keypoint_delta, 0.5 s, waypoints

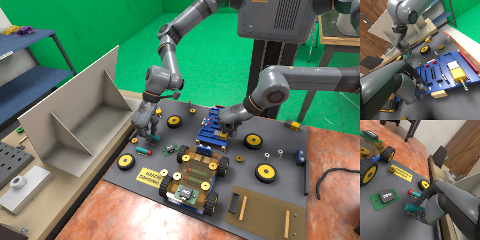R -181 551 499, -2 100 -4, -64 -4 -77, 3, tips 15 31 123, 24 57 125, 6 44 70, -13 40 61. L 108 538 483, -5 100 2, 99 5 -10, 2, tips 16 -34 123, 25 -60 124, 6 -45 64, -14 -43 56. Camera 595, -8 69 72, 99 12 0

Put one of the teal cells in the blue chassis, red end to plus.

R609438519492500500497500507t503514496i499486494m500500495r500501497 L501489499506501499492500501t500505500i500497500m500501503r500501503
